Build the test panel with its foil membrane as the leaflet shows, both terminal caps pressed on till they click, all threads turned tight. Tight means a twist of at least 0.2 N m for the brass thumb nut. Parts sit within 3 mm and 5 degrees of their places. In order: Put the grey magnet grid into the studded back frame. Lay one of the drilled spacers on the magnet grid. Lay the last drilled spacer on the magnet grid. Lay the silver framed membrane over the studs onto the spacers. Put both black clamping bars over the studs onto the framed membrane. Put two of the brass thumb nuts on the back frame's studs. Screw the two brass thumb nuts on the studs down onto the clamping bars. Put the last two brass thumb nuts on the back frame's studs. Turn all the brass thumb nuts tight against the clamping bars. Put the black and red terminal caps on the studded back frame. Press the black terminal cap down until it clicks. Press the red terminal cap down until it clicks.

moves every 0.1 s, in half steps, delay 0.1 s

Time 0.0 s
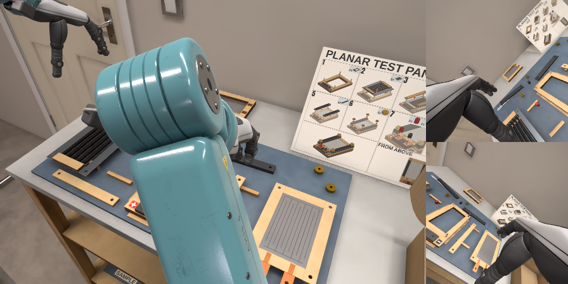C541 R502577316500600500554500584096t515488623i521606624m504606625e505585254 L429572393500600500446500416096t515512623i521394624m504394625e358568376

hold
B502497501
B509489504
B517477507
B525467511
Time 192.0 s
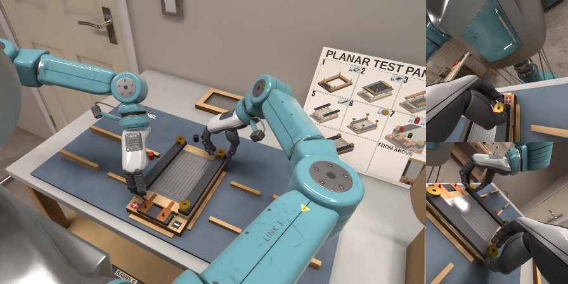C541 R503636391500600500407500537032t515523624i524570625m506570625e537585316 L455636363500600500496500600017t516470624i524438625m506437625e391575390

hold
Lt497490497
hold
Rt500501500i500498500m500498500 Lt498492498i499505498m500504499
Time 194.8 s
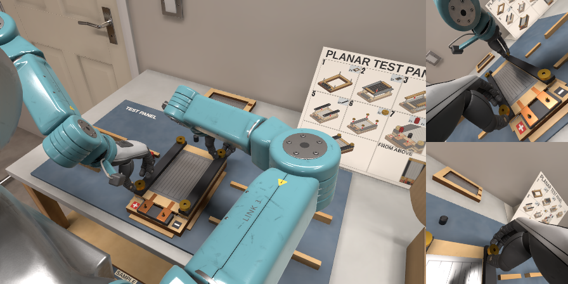C541 R504636391499600500592501540017t513530624i524563625m506562625e524577325 L456633363500600500467500406031t516476624i524430625m506430625e398562387

R497500501498598499500e412510544 L497518501502480501500
R497500501498584499500 L501506503500494500500
R497498501498550499500t506513496
hold
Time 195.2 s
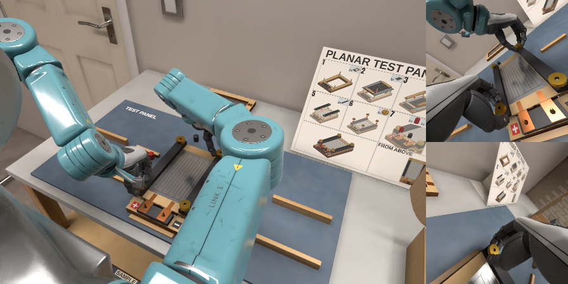C541 R503636391500600500598500479017t513531624i524563625m506563625e510579332 L455635363500600501480501402031t516476624i524430625m506430625e401564387

R500500500
hold
Rt504510497i499495499 Li500502500m500501500
Rt502504499i499498499m500498499 Lt500494500i500507500m500507500
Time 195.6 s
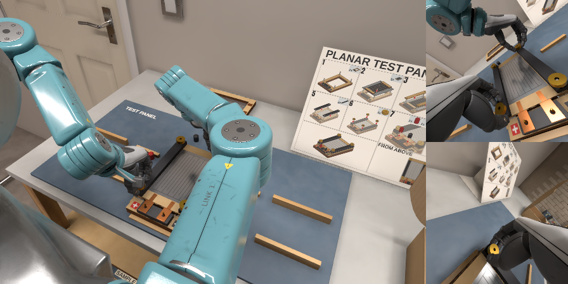C541 R503636391500600500597500477017t515531624i524564625m506563625e510579332 L455635363500600500479500402031t516476624i524430625m506430625e401564387

R500498500500496500500t500499500i500500499m500501500e502490501 L500500500500504500500t500491500i500505500m500509500
R500488500500476500500t500499500i500501500 L500500500500508500500t499495500i500505500m500504500
R500478500497450501500t500499500i500502500m500502500 L499500502500512500500t500501500i500501500
R501478498497424501500t500498500i500503501m500502500 L499500502499520502500t500496499i500502499m500501499
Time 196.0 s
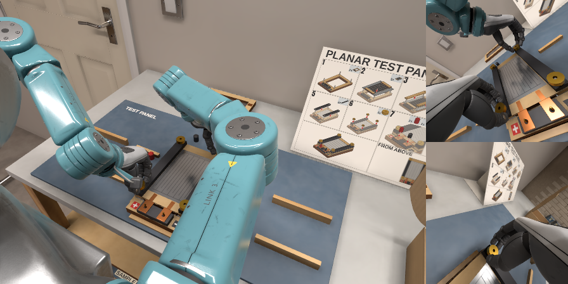C541 R503633391501600501600499494021t514529624i524565625m506565626e515576330 L455635363500600500474500403021t516472624i524436625m506436625e400563387

R501486498497408501500t500495500i500505500m500504500e577470460 L500500500500532500500t500491497i499504498m500504498
R501494498497400501500t500495500m500505500e580474453 L500500500500556500500t500488497i499505499m500505498
R501498498499396502500 L499500502500580500500i499505499e418484512
R500500500499396502500t501498500 L499500502500594500500i499506499m500505499
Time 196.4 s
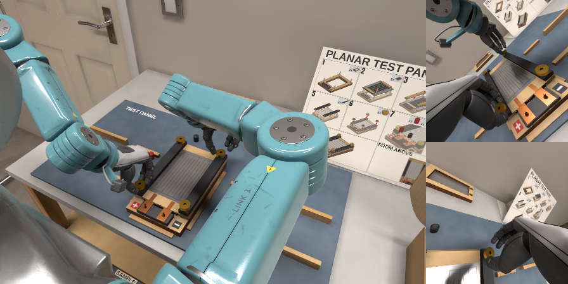C541 R504631391500600500585500552029t514525624i524569625m506569626e527572324 L455635363500600500447500415018t516471624i523437625m506438624e394562388

R500500500500396500500 L500500500500598500500t500489497
R500500500500396500500e559500441 L499500502498600499500t500488497e414480497
R500500500499398502500 L497502501497598501500i500506498m500505498
R502500501501418503500 L500500500498580499500
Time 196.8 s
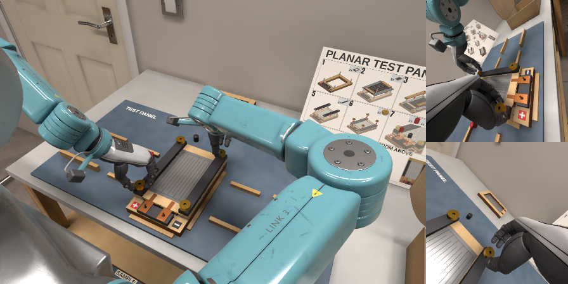C541 R504631391501600499518501598031t515524624i524570625m506570626e543571309 L455635363499600500402499478018t516470624i523437625m506438625e372557388

R502500501501444503500e520502476 L500500500498556499500
R502500501500458500500e507490490 L500500500500542500500t499491497m500504498
R499500502500460500500 L498500499500538500500t499493498i499504499m500503499
R502500501500462500500 L498500499500536500500
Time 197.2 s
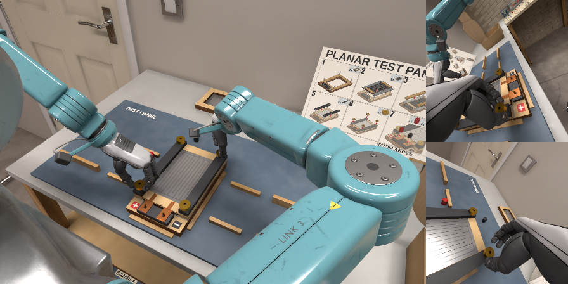C541 R504631391500600500481500598031t515524624i524570625m506570626e546571306 L455635363500600500401500513018t515470624i524437625m506437625e373549386

R502502501500460500500 L501500503500536500500t500492498i499505499m500504499e516484494
R500500500500458500500 L501500503502538501500t501491498m500505498
R499500502500456500500 L500500500500542500500t500493499m500503499e468580527
R499500502500456500500 L500500500500544500500t500493498e469592526
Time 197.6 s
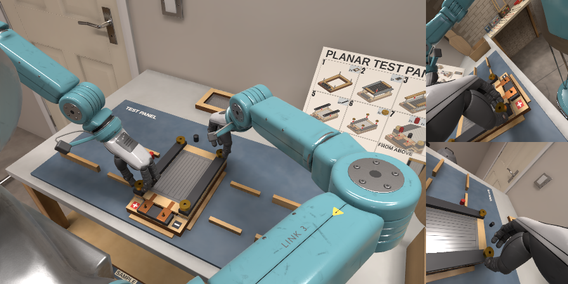C541 R504631391500600500457500590031t515524624i524570625m506570626e546573305 L455635364500600501407500536018t516470624i524437625m506438625e374548386

R500502500500454500500 L500500500500544500500e485588519
R500502500498440499500 L499500502500560500500
R500510500498420499500 L499502502500582500500
R499516502500424500500 L499502502500596500500
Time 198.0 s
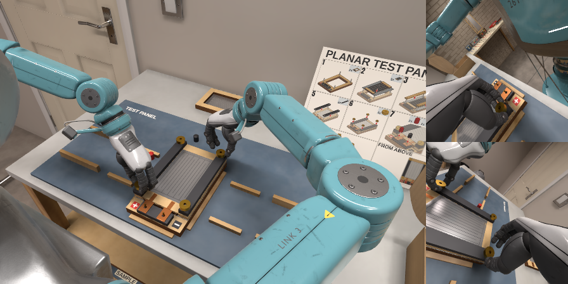C541 R504632391500600499421501561031t515524624i524570625m506570626e542580310 L455635364500600500433500574018t516470624i524437625m506438625e373569391

R500524500502444501500 L499500502500600500500t500491498i499506498m500504498
R500520500501470498500 L500500500502600501500t500490498i499507498m500505498e582520497
R500510500501488498500 L500500500502596501500i499508498
L500500500500568500500t500493498i499506498m500503499
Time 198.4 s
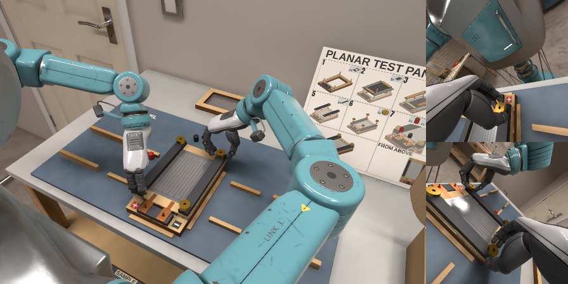C541 R504636391500600500407500538031t515524624i524570625m506570626e537584315 L456635364500600500497500600018t516470624i524437625m506438625e390575390

L497500501500530500500
L497500501
hold
Lt501491498m500504499
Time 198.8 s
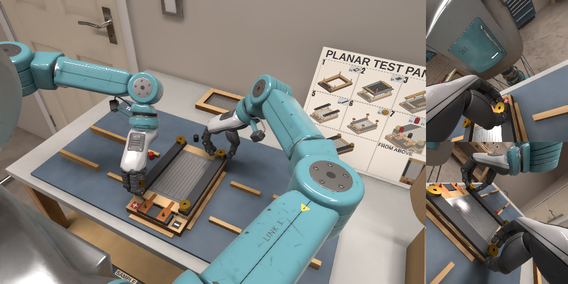C541 R504636391500600500407500538031t515524624i524570625m506570626e537584315 L455635363500600500511500599018t515470624i524437625m506438625e393576390

Rt500504500i500497500m500495499 Lt501494499i499504499m500503499
R499500502500502500500t500505500i500491500m500494499 L499500502500498500500t500499500i500501500m500501500
R499500502500506500500i500491500m500495500 L499494502500486500500t500501500i500499500m500499500
R500500500500510500500t500504500i499496500m500496500 L499484502500462500500t500502500i500499500m500498500e463482505
R500500500500514500500t500501500i499501500m500496500 L499478502500436500500t500502500i500498500m500498500e442474507
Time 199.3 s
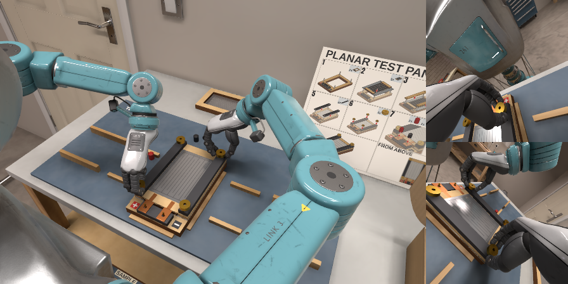C541 R504636391500600500408500540021t515528624i525563625m506565625e538584315 L455635364500600500503500600021t515472624i524436625m506436626e390575390

R500500500500526500500t500503499i499498499m500499499 L500482500500414500500t500503500i500498500m500498500e423474505
R500502500500542500500t501507498i499495499m500498499 L498488499500402500500t500504500i500495500m500495500e414472501
R501500498500564500500t501512496i499493498m500497498 L498494499500400500500m500495500e421464495
R499500497500578500500t502510498i499494499m500498499 L499498497498404499500
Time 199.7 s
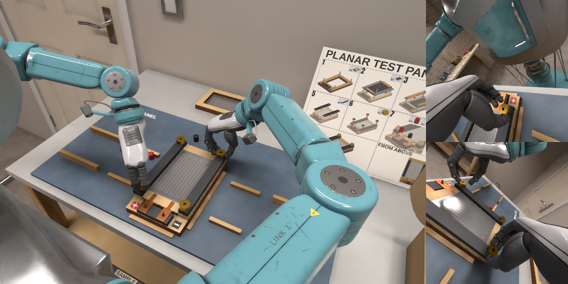C541 R504636391501600500417501556019t514529624i524563625m506562624e541583311 L455632364500600501452499588026t515474624i524433625m506433625e378570391

R498500499501574503500m500498499 L501498498499418497500e462446487
R498498499501564503500t503510498i499493498m500497499 L500498500500430500500
R498500499499558502500t503511497 L500500500500436500500e502426481
R498500499500556500500t504513497i499492498m500496499 L499500497498440499500e502448486
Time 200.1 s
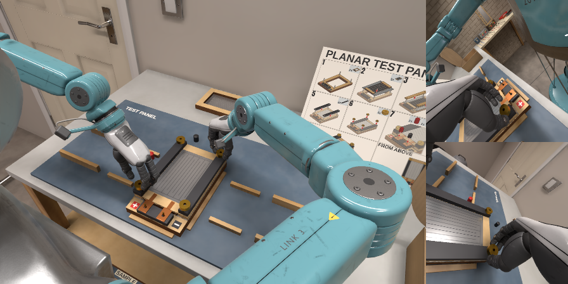C541 R504636391500600500460500591017t513530624i524562625m506561624e546575306 L455631364499600501408499540031t515476624i524430625m506430626e369555388

R498500499500554500500 L499500497498442499500e501482494
R497500501500554500500 L500500500500442500500
R497500501499556502500 L502500501500440500500
R496500498498570499500 L502498501500424500500
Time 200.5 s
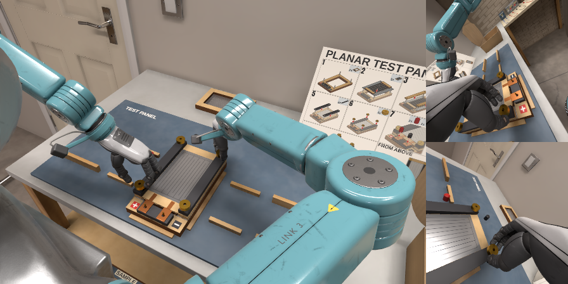C541 R504636391500600500497500600017t513530624i524562626m507561624e545573307 L455631363499600500400499500031t515476624i524430625m506430626e369555387

R496500500498584499500 L502498501501408498500
R496500500500594500500 L502498501501398498500e573516508
R497500501500598500500 L502500501501394498500
R497500501500598500500 L502504501501396498500e610504494
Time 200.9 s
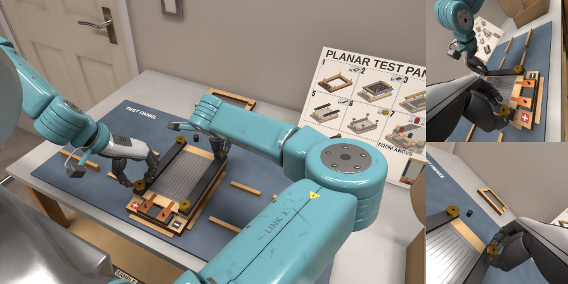C541 R504636391500600500554500584017t513530624i524562626m507561625e537574316 L455631363499600500421500439031t515476624i524430625m506430626e382559389

R497500503498598499500t506512496m499495498 L500510500500402500500
R497500503498600499500 L500518500500424500500
R497500503498600499500e416516550 L500526500502448501500
R497500503498598499500 L499520502502472501500
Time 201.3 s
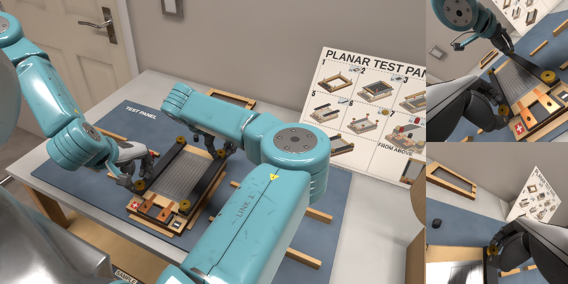C541 R504636391500600500596500530017t514529624i524561626m506560624e522577327 L456634363501600500471500404031t515476624i524430625m506430626e399563387

R497500503500594500500
R495500502500564500500 L499502502499498502500
R497500503498528499500
R497500501
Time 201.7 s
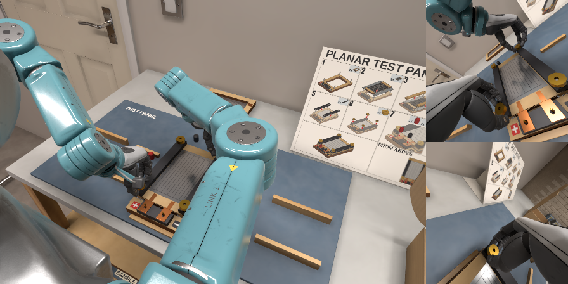C541 R504636391500600500598500478017t514530624i524562626m506561624e511580332 L455635363500600501479501402031t515476624i524430625m506430626e401564387

L500500500
hold
R499500502499500502500t503507499i499495499m500498500 Lt500495500i500505500m500505500
R499498502499498502500t500501500i500499500m500499500 L500500500500504500500
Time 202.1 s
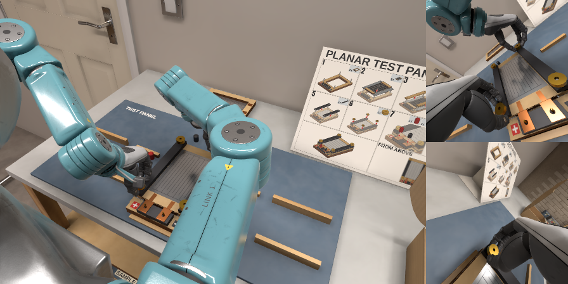C541 R504636391501600500597499476017t514530624i524562626m506561624e510580332 L455635363500600500479500402031t515476624i524430625m506430626e401564387

R498492504499486502500t500499500i500501500m500501500e512480497 L499502502500506500500t500495500i500506500m500506500
R499484502499460502500t500499500i500501500m500502500e533460491 L499502502500508500500t500496500i500506500m500506500
R498478499497434501500t501498499i500502499m500502499e554456478 L499500502500516500500t500501500i500503500m500502500
R499480497497414501500t501497500i500503500m500501499e570464466 L500498500500528500500t500496499i500502499m500501499
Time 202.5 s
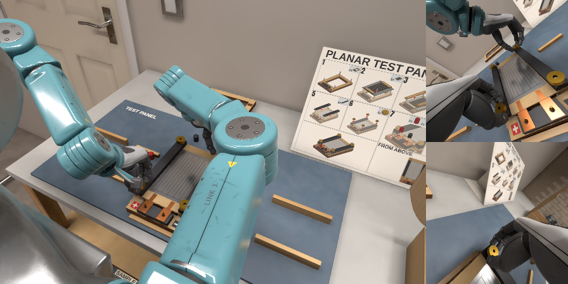C541 R504634391500600501599500489021t513528624i524564626m505564625e513576331 L455636364500600500476500403020t515472624i524436626m506437626e400564387

R501490498499402502500t501495500i500507500m500505500e582482453 L500500500498546499500t501490497i499503498m500503498e457486509
R501496498499396502500t501497501m501506501 L500500500498572499500t501487496i499505498m500505497
R501498498500396500500 L500498500500590500500
R500500500500396500500 L500498500500596500500t500488497i499506499m500505498e401486506
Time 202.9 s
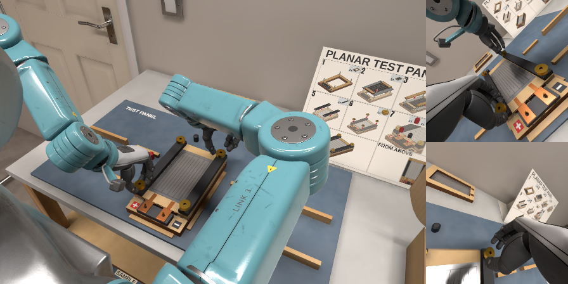C541 R504631391500600500579500561031t515524624i524570626m506569625e533571319 L455636363500600500438500421018t516470624i524437625m506437625e385562389

R500502500500396500500 L500500500500598500500t500489497
R501500498499396502500e554502443 L500500500500600500500e430470491
R500500500499408502500 L500500500498588499500
R504498502502434501500 L500498500498564499500
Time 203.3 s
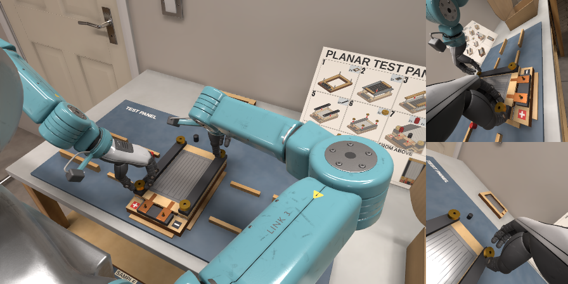C541 R504631391501600499517500599032t515524624i524571626m506570625e544571308 L455636364499600501402499480017t516469624i524437625m506437625e371556388

R501502503502454501500 L500498500498546499500
R499500502499460502500 L500500500500538500500
R500500500499460502500 L498500499500538500500
R502500501500460500500 L500500500502538501500e525464487
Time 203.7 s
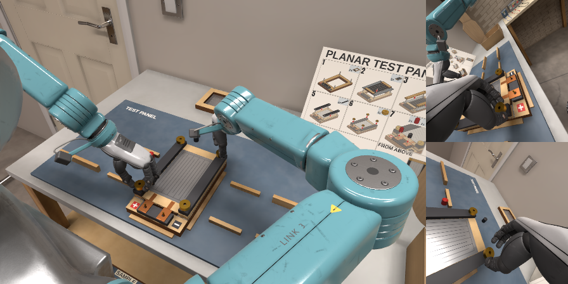C541 R504631391500600500481500598031t515524625i524571626m506570625e546573306 L455636364500600500401500513017t516469624i524437626m506437625e374547385

R502500501500460500500 L502500501502538501500e497518507
R500500500500456500500 L502498501500540500500
R499502502500454500500e498512499 L500498500498544499500e469590526
R500502500500454500500 L500498500500546500500e479590521
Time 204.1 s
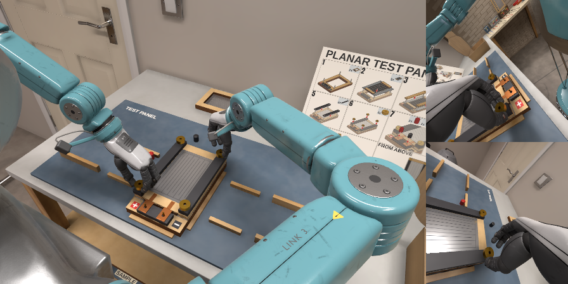C541 R504631391500600500456500590031t515524625i524571626m506570625e546575305 L455636364500600500407500536017t516470624i524437626m506438625e373552387

R500502500499444497500 L500500500500556500500e494588517
R502508501499424497500 L499500502500576500500
R499514502500422500500 L499500502500592500500
R498522499502438501500 L499500502500598500500
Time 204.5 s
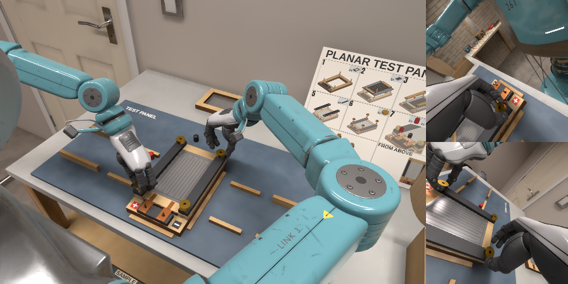C541 R504632391500600499419500558031t515524625i524571626m506570625e541582312 L455636364500600500436500577017t516469624i524437626m506437625e375572391

R500522500500462500500 L500498500500600500500e584520498
R502514501501482498500t500499500 L500500500502600501500
L500500500502578501500
L500498500500540500500t499490497
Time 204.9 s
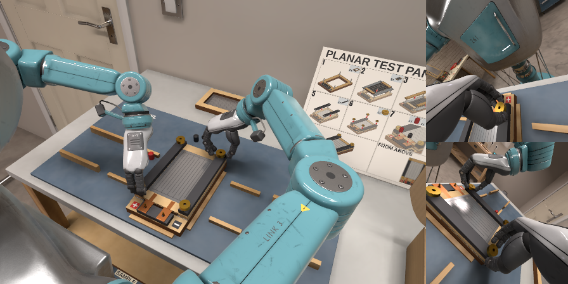C541 R504636391500600500407500537032t515524624i524571626m506570625e537585315 L455636364500600500501500600017t516469624i524437626m506437625e392576390

hold
hold
hold
hold
